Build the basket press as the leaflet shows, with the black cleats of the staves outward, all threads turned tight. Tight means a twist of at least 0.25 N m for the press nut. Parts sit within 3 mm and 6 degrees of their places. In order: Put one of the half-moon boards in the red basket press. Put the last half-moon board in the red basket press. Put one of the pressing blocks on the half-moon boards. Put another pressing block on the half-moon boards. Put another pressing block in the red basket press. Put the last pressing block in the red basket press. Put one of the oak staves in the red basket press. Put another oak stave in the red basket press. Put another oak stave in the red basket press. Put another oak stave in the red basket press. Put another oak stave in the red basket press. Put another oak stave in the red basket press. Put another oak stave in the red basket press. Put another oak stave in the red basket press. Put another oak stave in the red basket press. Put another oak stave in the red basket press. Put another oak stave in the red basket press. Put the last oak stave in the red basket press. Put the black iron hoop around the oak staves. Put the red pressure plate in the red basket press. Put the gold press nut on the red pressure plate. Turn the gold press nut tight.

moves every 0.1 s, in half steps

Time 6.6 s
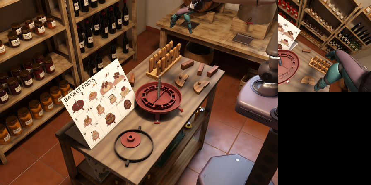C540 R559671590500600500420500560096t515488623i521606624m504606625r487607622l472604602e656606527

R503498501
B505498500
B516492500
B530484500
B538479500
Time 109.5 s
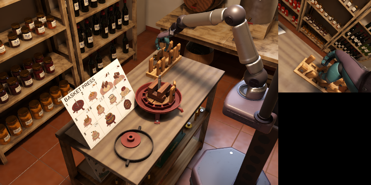C540 R538728633499600500414500551029t515524624i524569625m507569625r490540566l479539559e614639559

R485548607500516500500e438560563
R489552569500510500500
R495548537500508500500
R500532514
hold
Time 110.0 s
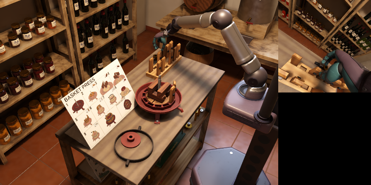C540 R536738648500600499418501558029t515524624i524569625m507569625r490540566l479539559e605648569

hold
hold
R502518496503498501500t500501500m500499500
R504538495t500506499i500498500m500497499
R506550494t500504500i500496500m500496500
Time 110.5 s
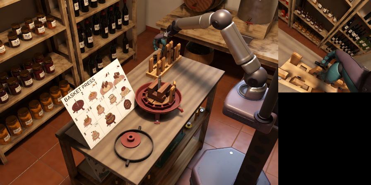C540 R536741648500600500418500557027t515526624i524569625m507568625r490540566l479539559e605649570

R507548496t500505499i500497499m500498499
R505530497t500500501i500498500m500499500
Rt500505499i499498499m500498499
Rt500499501i500499501m500500501
Rt500504499i500499500m500498500
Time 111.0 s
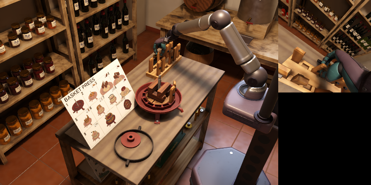C540 R536747648500600500418499557019t515531624i523565625m507565625r490540566l479539559e604650572

Rt500502501i500498501m500497501
Rt500504500i500495500m500495500
Rt500503500m500496500
Rt499505500i500494500m500495500
Rt499500500i500495500m500495500
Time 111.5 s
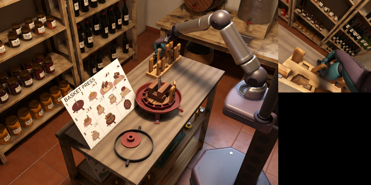C540 R536747648500600500418499557011t515533625i524560626m507560626r490540566l479539559e604650572

Rt500504499i500498499m499498499
Rt501511496i499496498m499496498r500501498l500501498
Rt502519493i499495497m499495496r500500497l501500497
Ri499493497m500494496
Rt502517494i499491497m500492496r500500497l501501497
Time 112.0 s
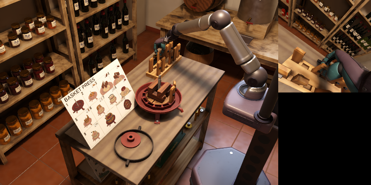C540 R536747648500600500418499557009t515536624i524560625m506560625r490540563l479539557e604650572

R503498501i498491497r500500497l501500498
Rl500500498
Rr500500497l500500498
hold
Rr500501497l500501498
R502494499
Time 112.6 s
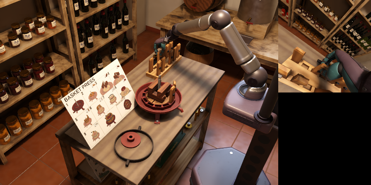C540 R536747648500600500418499557009t515536624i523560625m507559625r490540559l479540553e604650572

R502476499
R504450500499498498500r499501499l500501499
R504412500499494498500
R505382497500490500500
R502360489500482500500r500501499l500501499e531466471
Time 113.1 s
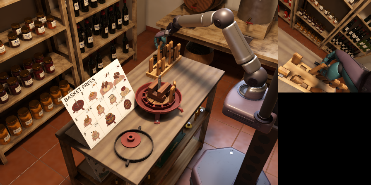C540 R537735648500600500416500555009t515536624i523560625m507559625r490542557l478541552e607647569

R507352477500474500500e537464472
R509358454500468500500
R514372429500464500500
R517408397500460500500
R522442372500458500500
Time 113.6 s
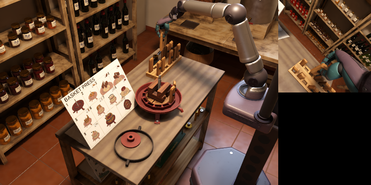C540 R539706634500600501405500532009t515536624i523559625m507559625r490542556l478542551e617638561

R524476356498456501500
R526490348498456501500
R525498346498454501500
R526500348500454500500
R526500348500454500500
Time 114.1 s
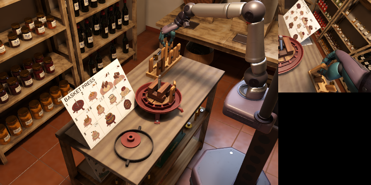C540 R543705602499600501400499499009t515536624i523559625m507559625r490542556l478542551e633630550

R527504350500456500500
R526510348498458501500
R527522352498460501500
R525542361497462499500
R522562374497466499500
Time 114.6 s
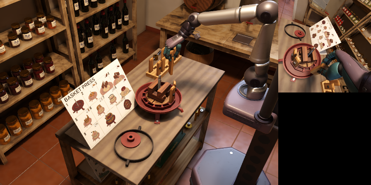C540 R548708574498600500404499472009t515536624i523559625m507559625r490542556l478542551e645627542

R517580404497470499500
R512586438500478500500
R508578469500486500500
R506560487
R503534498
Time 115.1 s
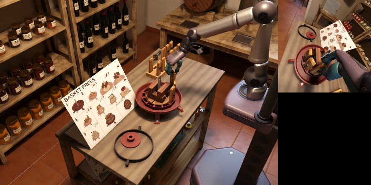C540 R550724560499600500409499458009t515536624i523559625m507559625r490542556l478542551e642627543

R503514501
hold
hold
R510504501497496507500
R513510501493496512500
R514518503493496512500
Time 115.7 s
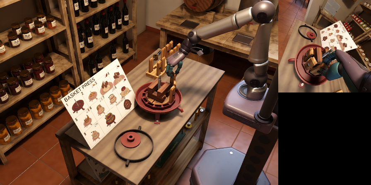C540 R551727560496600498410496456009t515536624i523559625m507559625r490542556l478542551e641627544

R507520503
R504524502
R503526501
R503528501
R503526501
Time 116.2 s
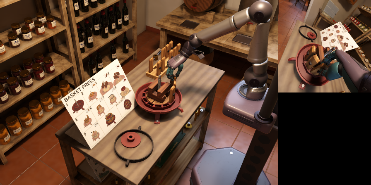C540 R551732560493600496411492456009t515536624i523559625m507559625r490542556l478542551e638628546

R503520501
R503514501
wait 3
Rt501512496i499493498m499494498r500501500
Rt500504499i500498499m500498499
Rt500499500i500501500m500501500r500499500
Rt500497500i500503500m500503500r500499500
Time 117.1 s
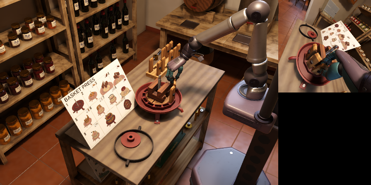C540 R551736560493600496411492456011t515534624i524560625m507560625r490543556l478542551e636628547

Rt500496500i500504500m500504500
hold
Rt500497500r500499502l500499501
Rt500498500i500501500m500501500r500497503l501497503
R502494499m500501500r500499506l500499504
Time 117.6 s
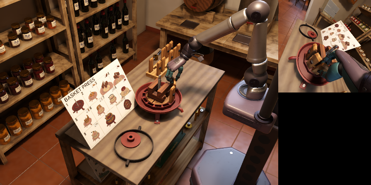C540 R551736560493600496411492456019t515530624i524564625m507564625r490541558l478541552e636628547

R502476499t500499500l500499503
R502454503500502500500t500495500i500505500m500505500r500500504l500501504
R496430527500506500500r500500502l501499504
R487420554500514500500i500504500r500500502l501499504
R474432593502522499500r500500502
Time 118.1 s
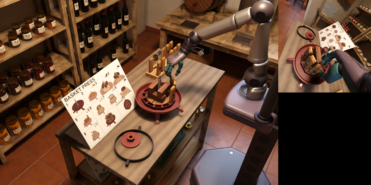C540 R550728562493600496410492457028t515526624i524569625m507569625r490540563l478540558e641627545

R465456620501528497500r500500502e465508515
R461480639501534497500r500500502e443516527
R461492646501536497500
R466498648501540497500
R475498649502542499500
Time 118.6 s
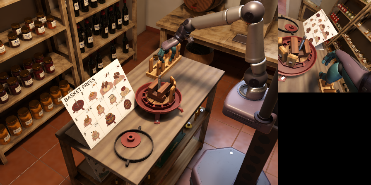C540 R542721588495600498403494478029t515525624i524569625m507569625r490540566l479539559e631630550

R484500650502544499500
R492498650502544499500
R502498651501544497500
R511498650501544497500
R521498648501544497500
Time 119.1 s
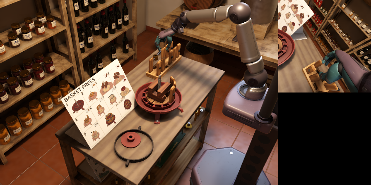C540 R540721624497600499401497513029t515525624i524569625m507569625r490540566l479539559e620636560

R530500647501544497500e457534544
R539502646501544497500
R542508644501542497500
R545524637501538497500
R542544625502534499500
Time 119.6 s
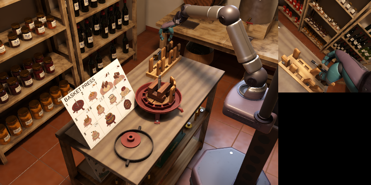C540 R547722655499600500410499543029t515525624i524569625m507569625r490540566l479539559e612644571

R535564596502528499500
R524576568502522499500
R515570535500516500500
R507556515500512500500e481524515
R505532504
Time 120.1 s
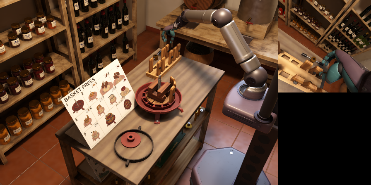C540 R552736669500600500418500557029t515525624i524569625m507569625r490540566l479539559e608652580

hold
hold
hold
hold
R500514500t500501500
R499528498t501507499i500497499m500497499r500500499l500500499
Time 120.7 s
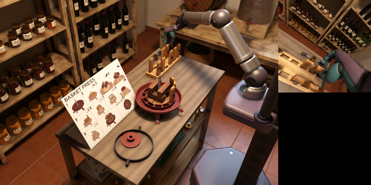C540 R552738669500600500419500558029t515525624i524569625m507569625r490540566l479539559e607653580

R499546498502498499500t500502500i500499500m500499500r500501500l501500500
R499550498t501507499i500497500m500497500r500501498l500500498
R500546500t500498501i500502501m500501501r500500501l500500501
R500536500500498500500t500505499i500498499m500498499r500500499l500500499
R500522500t499498501i500498500m500498500r500500501l500500501
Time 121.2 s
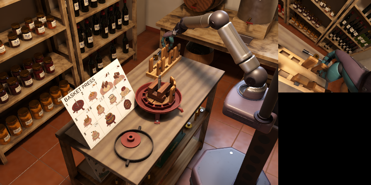C540 R551747669501600501418500557023t516529624i524568625m507567625r490540565l479539559e606656583

Rt500504499m500497499
Rt501509498i499495499m499495499r500500498l500501498
Rt500501500i500501500m500500501r500500501l500500501
Rt500504499i500499500m500499500r500500499l500500499
Rt499494502i501498501m500497501r500500502l500499502
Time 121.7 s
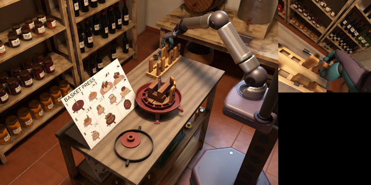C540 R551749669500600500418500557015t516534623i523565625m506564625r490540565l478539559e606657584

hold
Ri500496500
Ri500495500m500496500
Rt500499500i500495500m500495500
Ri500495500
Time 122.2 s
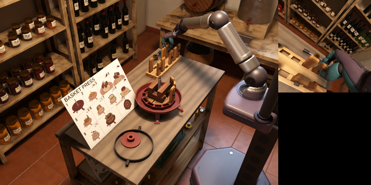C540 R551749669500600500418500557014t515530625i524559625m506559625r490540566l478539560e606657584

Ri500495500m500495500
Ri500495500m500495500
Ri500494500m501500500
Rt501509498i499498499m500499499r500500499l501500499
Rt501517495i498496497m500496497r500500497l501501497
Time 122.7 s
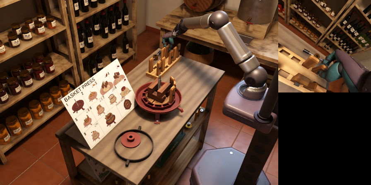C540 R551749669500600500418500557011t515528625i525554626m507555625r490540566l478539560e606657584

Rt502522493i498494496m499493496
Rt502519494i498492496m499492496r500500497
Rt502517495i498490497m499491496r500500497l500500498
Rl500500498
Rr500500497l500500498
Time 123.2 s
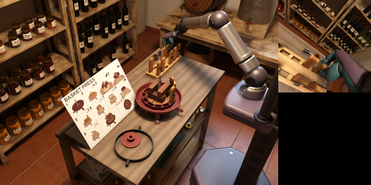C540 R551749669500600500418500557009t515531624i524555626m506555625r490540562l479540556e606657584

Rt502518495r500500497l501501498
hold
R502494499r500501497l500501498
R503474498
R503444498
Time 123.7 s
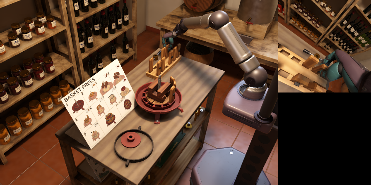C540 R551748669500600500418500557009t515531624i524555626m506555625r491541558l479541553e606656584

R503404498r499501498l500501498
R502372499e509470466
R502352499e509470466
R503346493500498500500e513470468
R500356467500484500500e525462465
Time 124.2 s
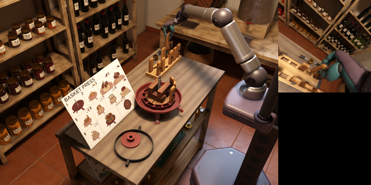C540 R551723669500600501418500557009t515531624i524555626m506555625r490542556l478542551e609650577

R496376431498468501500e535454458
R494416390498454501500e543448449
R490454362500444500500
R488484344500436500500
R487494339500432500500
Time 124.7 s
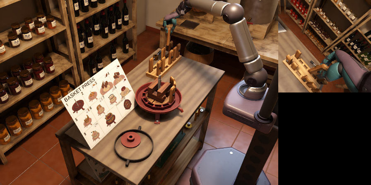C540 R550706647500600501404500528009t515531624i524555626m506555625r490542556l478542551e618639566

R487498339498428501500
R487498339498424501500
R487500339498422501500
R487500339498422501500
R487500339498424501500
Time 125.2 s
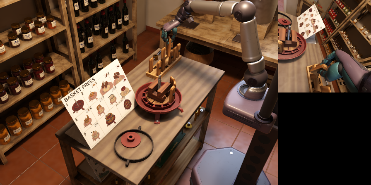C540 R547706617499600501402499479009t515531624i524555626m506555625r490542556l478542551e626633558

R487500339498426501500
R489502338498430501500e507492470
R488510341497434499500
R489532353497440499500
R492560372497446499500
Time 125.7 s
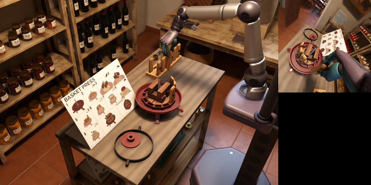C540 R543708580499600499428499430009t515531624i524555626m506555625r490542556l478542551e628631552

R495586415498460501500
R500596455500476500500
R503586486500490500500
R502564496
R504538500
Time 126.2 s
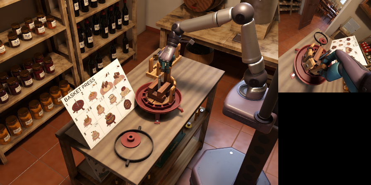C540 R542725569500600499443499418009t515531624i524555626m506555625r490542556l478542551e622634554

hold
hold
hold
hold
R503502501501500502500
R502510499502500503500
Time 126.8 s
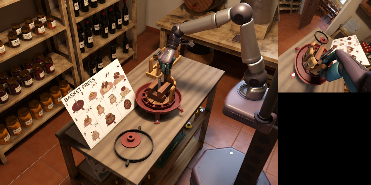C540 R542729569499600499443499418009t515531624i524555626m506555625r490542556l478542551e621634554

R502516499
R502520499t501517494i497490495m499492496r500501500
R503524501
R503526501
R503526501
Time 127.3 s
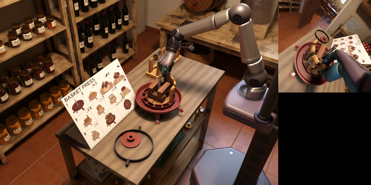C540 R542734568498600500443499418009t514531624i523554625m506555625r490543556l478542551e620635555

R504526500
R503520501
R503514501
hold
hold
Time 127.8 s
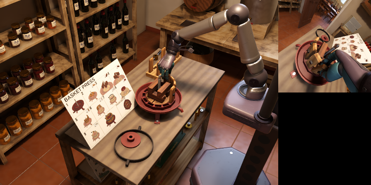C540 R542737568498600500443499418009t514531624i523554625m506555625r490543556l478542551e618636557

hold
Rt502513496i499493497m500494497
Rt500504499i500498499m500498499
Rt500499500i500501500m500501500
Rt500497500i500503500m500503500
Rt500495500i500505500m500505500
Ri500509500m500510500r500500503l500498504
Rt501499500m500508500r500499504l500499503
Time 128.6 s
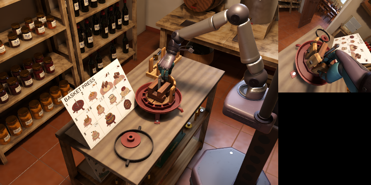C540 R542737568498600500443499418019t514526624i524560625m506560625r490543557l478541552e618636557

Rt501503500m500505500r500498507l501498506
R503496501r500499504l501499504
R503474501r500501504l500500503
R504446502500502500500r500500502l500500502
R506408513500514500500r500500502l500500502
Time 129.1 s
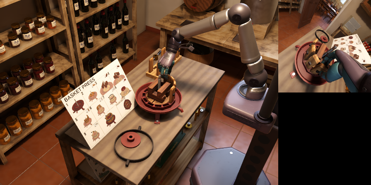C540 R542734569498600499443498418022t515528624i523565625m506565625r490542564l478540558e620635556

R509384532500528500500
R515386571500544500500r500499501
R521404607500556500500r500499501e540484484
R526436638500566500500
R528462651500572500500
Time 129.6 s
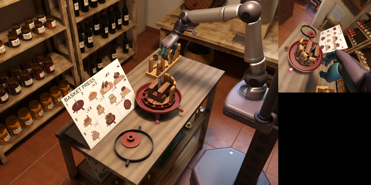C540 R545712587498600500417499444021t515529624i523565625m506565625r490540566l478539559e630631552

R529482657499576498500
R531494660499578498500
R531500660500580500500
R533506659500580500500
R531516656500580500500
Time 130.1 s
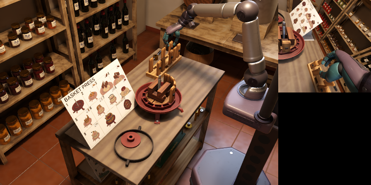C540 R552712621499600500400499499021t515529624i523565625m506565625r490540566l478539559e628632556

R529534653500578500500e455524534
R526562640502574499500
R523586621502568499500
R517602589502556499500
R513604558502546499500
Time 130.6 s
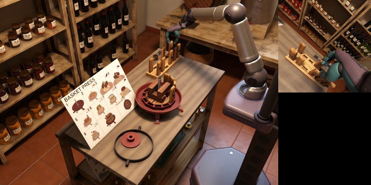C540 R556724646500600499410500544021t515529624i523565625m506565625r490540566l478539559e618638564

R507590529500532500500
R504568510500522500500
R501540502
hold
hold
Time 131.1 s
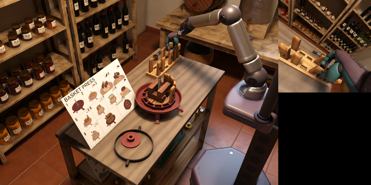C540 R557738650500600499418500558021t515529624i523565625m506565625r490540566l478539559e613642568

hold
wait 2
R502518499502500499500
R502534499
R502546499
R500540500
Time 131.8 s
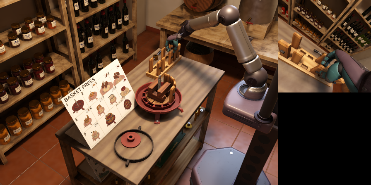C540 R556743650500600500418500558021t515529624i523565625m506565625r490540566l478539559e612643570

R502526499501498502500
hold
hold
Rt500504500i500496500m500495500
hold
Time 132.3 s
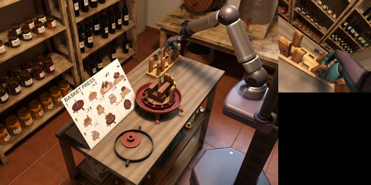C540 R556746650500600500418499557018t515530624i523564625m506563625r490540566l478539559e613644572

Rt500504500i500496500m500495500
Rt500504500i500495500m500495500
Rt500504500m500495500
Rt500499500i500495500m500497500
Rt500504499i500499500m500498499
